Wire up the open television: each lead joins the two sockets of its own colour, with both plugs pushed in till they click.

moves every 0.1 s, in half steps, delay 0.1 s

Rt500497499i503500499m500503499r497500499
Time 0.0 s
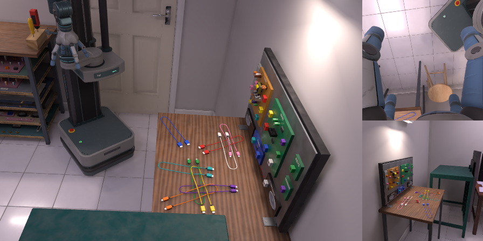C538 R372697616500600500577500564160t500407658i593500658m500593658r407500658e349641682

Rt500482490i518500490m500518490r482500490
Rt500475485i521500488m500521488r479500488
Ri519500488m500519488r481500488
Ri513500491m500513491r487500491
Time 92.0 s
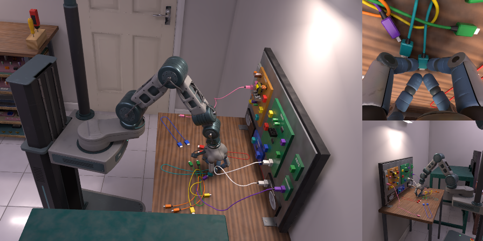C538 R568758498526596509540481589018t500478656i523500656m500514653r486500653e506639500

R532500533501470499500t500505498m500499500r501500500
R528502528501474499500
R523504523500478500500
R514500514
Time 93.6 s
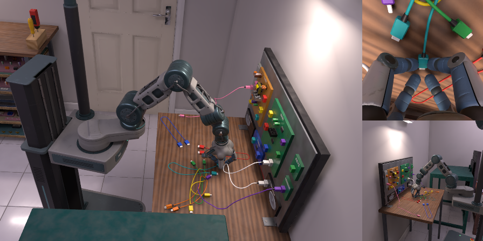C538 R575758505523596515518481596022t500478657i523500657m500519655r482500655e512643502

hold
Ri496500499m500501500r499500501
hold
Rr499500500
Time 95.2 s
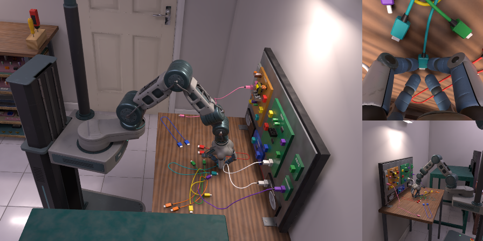C538 R575758505523596515518481596023t500478657i523500657m500519656r482500655e512643502

hold
hold
hold
R500500500t500501499i497500498m500501500r499500500
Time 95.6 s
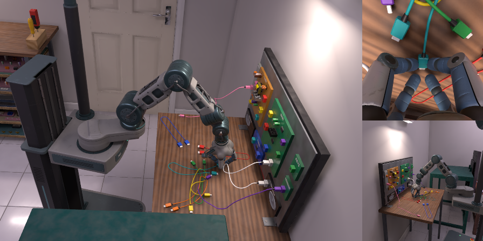C538 R575758505523596515518481596023t500478657i523500657m500519656r482500655e512643502

R500498500t500497500i502500499m500506501r494500501
Rt500493501i506500500m500510502r489500502
R500496500501500499500t500492501i507500501m500510502r489500502
R497496497507500487500i506500501m500507501r492500501
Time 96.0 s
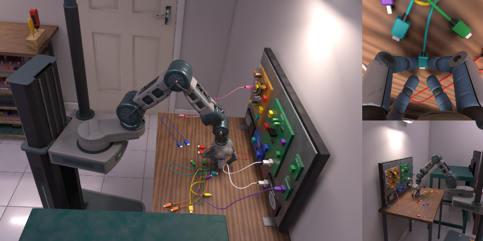C538 R575758505523596515518481596033t500473657i526500657m500526657r475500657e511643502

R492494494516500476500
R487496493520500472500
R489496491520500472500
R489498494518500470500
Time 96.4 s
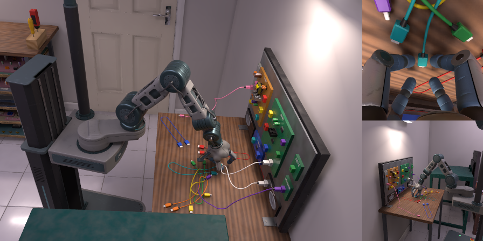C538 R574757505536590523515470594042t500469658i531500658m500531658r469500657e509641496

R489500494518500470500
R487502493520500472500e504524436
R489504491518502473500e509532432
R493504496513502482500e506524455
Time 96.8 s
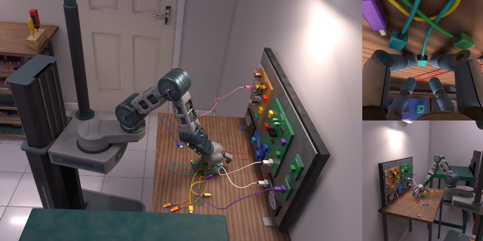C538 R572756504556575536506454588042t500470657i530500657m500531658r469500657e508643485

hold
R500502500
hold
hold
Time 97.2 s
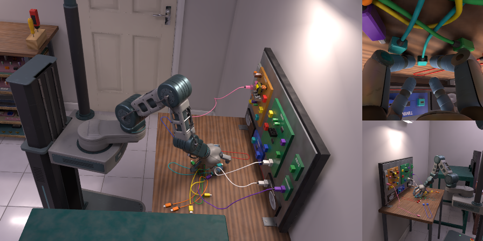C538 R572756503560570538504450587042t500470657i530500657m500531658r469500657e509646479

Rt500498500
Ri502500500
hold
Rt500498501i502500501
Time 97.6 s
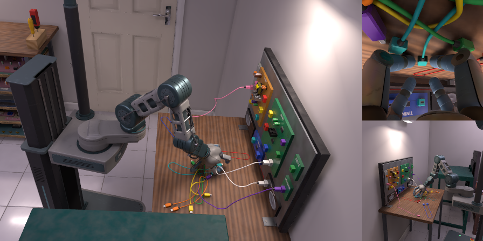C538 R572756503560570538504450587042t500470657i530500657m500531658r469500657e509646479

Rt500501501i499500501m500496500r503500500
Rt500509501i491500501m500494500r505500500
R499504499501498501500t500504500i496500500
R497506500t500506500i494500500m500494500r505500500
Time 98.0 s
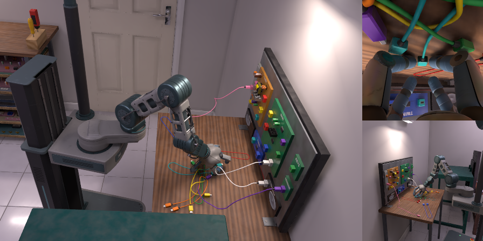C538 R571756503560571538504450587034t500474658i527500658m500527658r472500657e509646479

R500504500500498500500t500503500i496500500m500495500r505500500
R500506500t500502499i496500498m500496498r503500498
Rt500512493i480500489m500481489r519500490
R500506500t500521488i468500480m500469480r530500481
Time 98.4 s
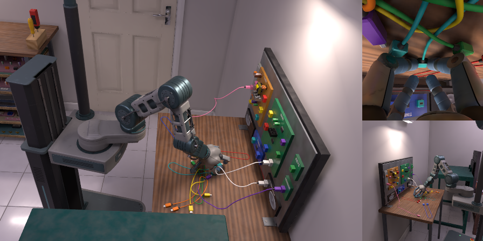C538 R571757503559571539503450586025t500477657i523500657m500521657r477500656e509647478

R500506500
R500506500t500520488i467500478m500481487r519500487
Rt500520489i467500479m500483488r518500488
R500506500t500519489
